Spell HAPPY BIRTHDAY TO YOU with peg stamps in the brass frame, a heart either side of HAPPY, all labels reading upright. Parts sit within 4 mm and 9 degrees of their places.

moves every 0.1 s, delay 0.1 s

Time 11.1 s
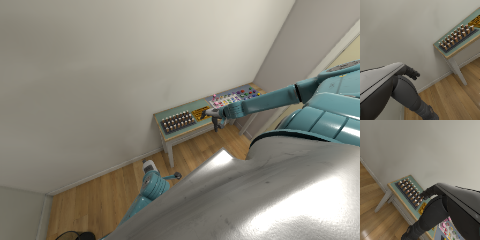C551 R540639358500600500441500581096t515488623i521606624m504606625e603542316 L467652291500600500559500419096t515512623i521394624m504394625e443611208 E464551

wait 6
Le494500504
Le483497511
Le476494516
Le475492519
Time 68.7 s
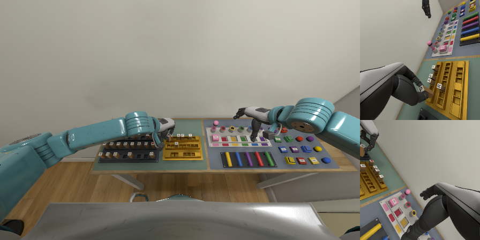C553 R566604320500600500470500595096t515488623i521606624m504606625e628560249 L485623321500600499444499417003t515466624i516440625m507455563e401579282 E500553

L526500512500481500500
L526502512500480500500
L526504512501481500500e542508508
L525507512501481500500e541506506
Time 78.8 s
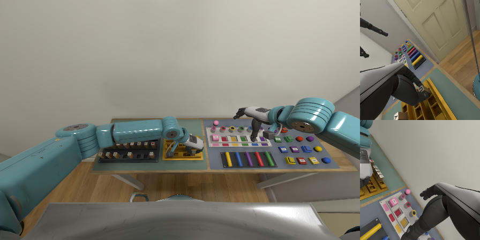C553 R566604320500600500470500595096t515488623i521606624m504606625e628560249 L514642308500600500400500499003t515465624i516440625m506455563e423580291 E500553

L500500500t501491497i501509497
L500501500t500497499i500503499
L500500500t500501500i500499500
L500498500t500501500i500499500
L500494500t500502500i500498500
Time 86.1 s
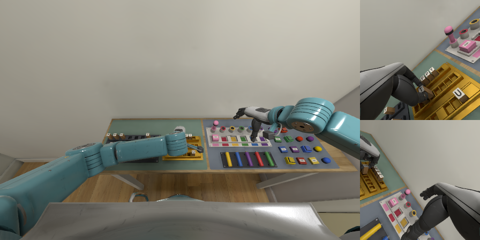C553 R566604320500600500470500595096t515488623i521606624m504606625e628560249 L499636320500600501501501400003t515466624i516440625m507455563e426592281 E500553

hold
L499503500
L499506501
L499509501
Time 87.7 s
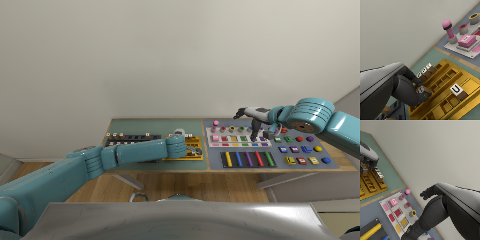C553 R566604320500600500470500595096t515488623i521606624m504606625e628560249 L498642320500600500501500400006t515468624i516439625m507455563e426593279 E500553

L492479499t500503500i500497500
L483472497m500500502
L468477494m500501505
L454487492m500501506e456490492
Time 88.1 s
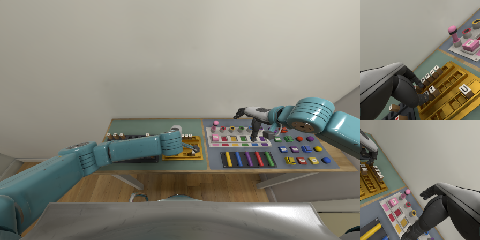C553 R565604320500600500470500595096t515488623i521606624m504606625e628560249 L493632319501600501501501400010t515471624i516436625m507455563e422591281 E500553

L446495490499500501500t500501500m500501504e448488485
L443498490m500502505e446485480
L443500490e446482474
L443501490m499501504e447477471
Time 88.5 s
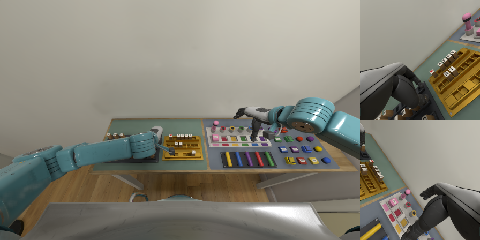C553 R566604320500600500470500595096t515488623i521606624m504606625e628560248 L471630315500600500501500400010t515471624i516435625m507457570e402586275 E500553

L443500490e449471468
L443500490e452467466
L443501490i499500500m500499501e457463464
L443501490m500499501e462459463
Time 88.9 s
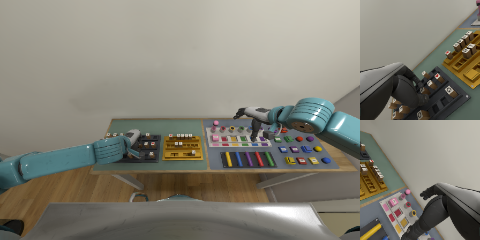C553 R566604320500600500470500595096t515488623i521606624m504606625e628560249 L447630310500600500501500400010t515471624i516435625m506458572e380574262 E500553

L444502490e468457464
L447505490m500499501
L456513492
L468519495
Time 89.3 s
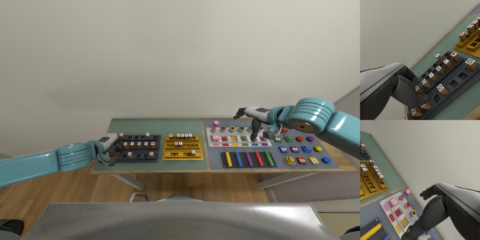C553 R566604320500600500470500595096t515488623i521606624m504606625e628560249 L424632306500600500501500400011t515471624i515435626m506457573e367557247 E500553

L483521497
L494519499
L500514500
L501510500
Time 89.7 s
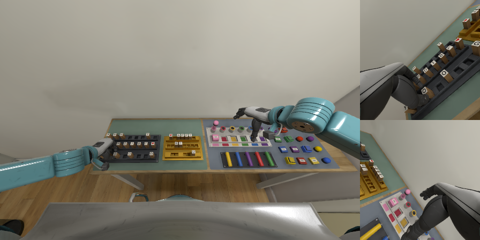C553 R566604320500600500470500595096t515488623i521606624m504606625e628560249 L418640305500600500501500400011t515471624i515435626m506457574e365555243 E500553

L501505500
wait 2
L500500500t500498501i500503500
L500501500t501496500i501506500
L500500500
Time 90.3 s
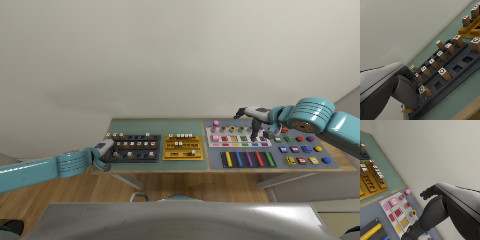C553 R566604320500600500470500595096t515488623i521606624m504606625e628560249 L418642305500600500501500400011t515471624i515435626m506457574e366557244 E500553

L500498500t500495500i501506500
L500493500t500498500
L500488500t500496499i500505498
L500479500500501500500t501491497i501510496m500500497
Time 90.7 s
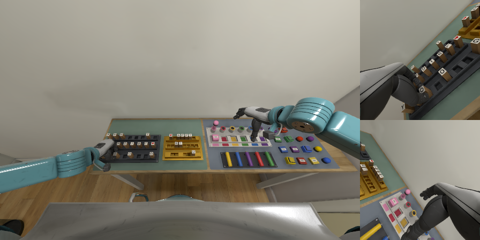C553 R566604320500600500470500595096t515488623i521606624m504606625e628560249 L418641305500600500501500400005t515468625i516440626m506456574e366556243 E500553

L501471500500504500500t501487496i502513495
L505468500500510500500i502512496m500500497
L511469501500515500500t501487496i502512496m500500497
L521478501500518500500m500500497
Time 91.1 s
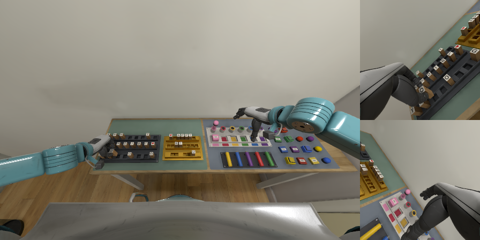C553 R566604320500600500470500595096t515488623i521606624m504606625e628560249 L419630305500600500494500400004t515468624i516442625m506456571e364549241 E500553

L529486501500519500500m500500497
L534493501500519499500
L536497501500519499500m500500497
L536499502500519500500
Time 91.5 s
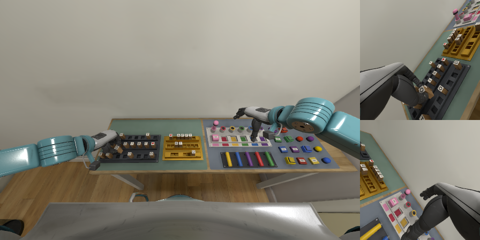C553 R566604320500600500470500595096t515488623i521606624m504606625e628560249 L430623305500600500468500405004t515467624i516442625m506456568e364550244 E500553

L536500501500519500500
L536500501500519500500m500500497e511515524
L536500501500519500500
L536500502500519500500
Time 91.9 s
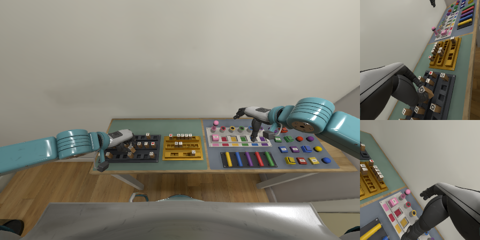C553 R566604320500600500470500595096t515488623i521606624m504606625e628560249 L445623306500600500443500418004t515467624i516442625m507456566e368557252 E500553

L536500501499520500500m500499498
L535500501500519500500
L535500501500519499500
L535500501500519499500
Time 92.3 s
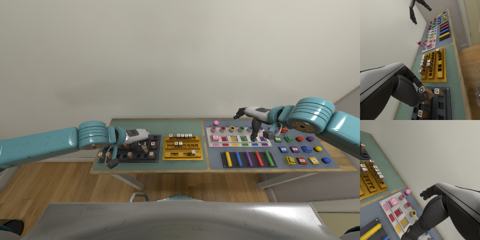C553 R566604320500600500470500595096t515488623i521606624m504606625e628560249 L460623306500600500423500437004t515467624i516442625m507455563e375563263 E500553

L536500501500519500500
L536500501500519500500
L536500502500519500500
L535502502500519500500
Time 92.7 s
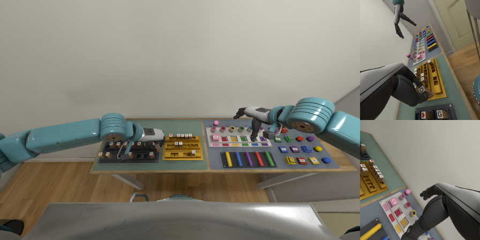C553 R566604320500600500470500595096t515488623i521606624m504606625e628560249 L475623307500600500408500461004t515467624i516442625m507455562e384567275 E500553

L535505501500519500500
L531512501500518500500e529503522
L526519501500516499500
L515525500500511499500
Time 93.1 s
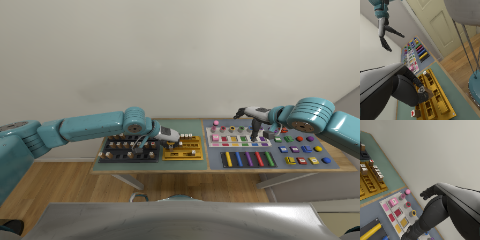C553 R566604320500600500470500595096t515488623i521606624m504606625e628560249 L489625308500600500401500487004t515467624i516442625m507455562e397569286 E500553

L505526500500506500500
L500519500501503500500
L499512500
L500505500500500500500
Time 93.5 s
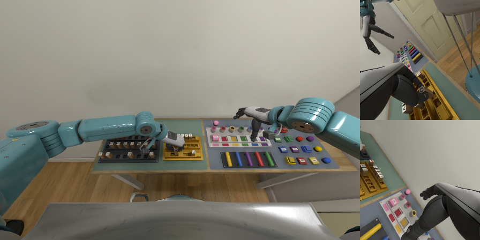C553 R566604320500600500470500595096t515488623i521606624m504606625e628560249 L493635308500600500400500499004t515467624i516442625m507455562e403573287 E500553

hold
hold
hold
L500503501
L501506502
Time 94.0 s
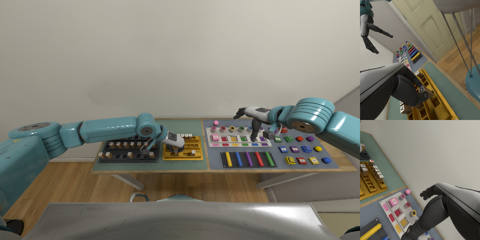C553 R566604320500600500470500595096t515488623i521606624m504606625e628560249 L493636308500600500400500499004t515467624i516442625m507455562e403573287 E500553

L501509501
L501510500
L500510500
L500508500
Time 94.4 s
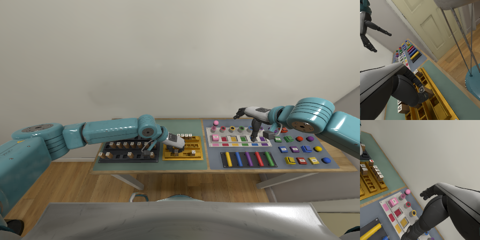C553 R566604320500600500470500595096t515488623i521606624m504606625e628560249 L493640308500600500400500499004t515467624i516442625m507455562e404575287 E500553

hold
L500502500
hold
hold
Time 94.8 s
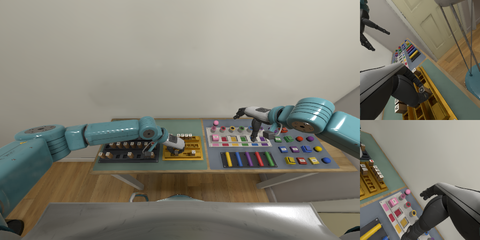C553 R566604320500600500470500595096t515488623i521606624m504606625e628560249 L493642308500600500400500499004t515467624i516442625m507455562e404576286 E500553

hold
Lt501493498i501506498
Lt501500500i500501500
Lt500501500i500499500
L500499500t500502500i500499500
L500494500t500502500i500498500
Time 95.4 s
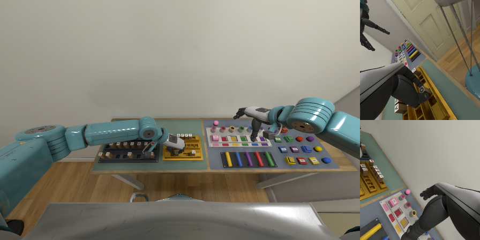C553 R566604320500600500470500595096t515488623i521606624m504606625e628560249 L494642308500600500400500499006t515469624i516440626m507455562e404576286 E500553

L499488501t500503500i500497500
L494479502
L486473504t500501500i500496500m500501504
L471477508
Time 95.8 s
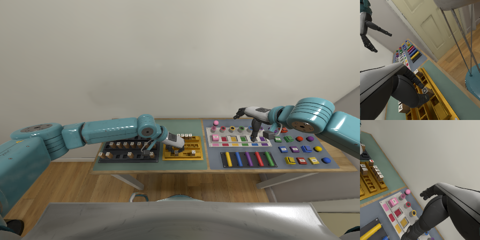C553 R566604320500600500470500595096t515488623i521606624m504606625e628560249 L492637308500600500400500499010t515471624i516438626m507455562e403573287 E500553

L458486512i499498500m500501508
L450494514m500500505
L447498515e470484482
L446500516m500500502e474485482
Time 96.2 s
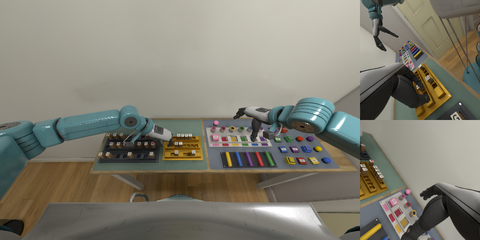C553 R566604320500600500470500595096t515488623i521606624m504606625e628560249 L477630313500600500400500499011t515472624i515435626m507456569e391567282 E500553

L446500516m500500502
L446501516
L446501515m499500502
L447500515m499500502
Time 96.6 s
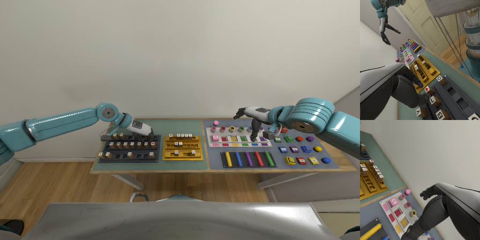C553 R566604320500600500470500595096t515488623i521606624m504606625e628560249 L454630319500600500400500499011t515472624i515435626m507456571e381562274 E500553

L447500515
L446500516m500500502
L446501516
L448504515e498496499
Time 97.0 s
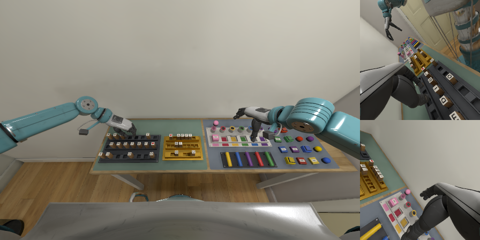C553 R566604320500600500470500595096t515488623i521606624m504606625e628560249 L432630326501600500400501499011t515472624i515435626m506457573e377560269 E500553

L452507514e501498503
L462513511
L475519508
L487521504
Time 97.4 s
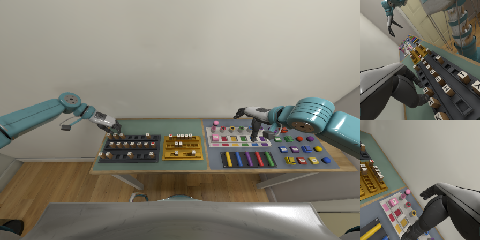C553 R566604320500600500470500595096t515488623i521606624m504606625e628560249 L412633331501600500400501499011t515472624i515435626m506457574e377560270 E500553

L496519501
L500513500
L500509500
hold
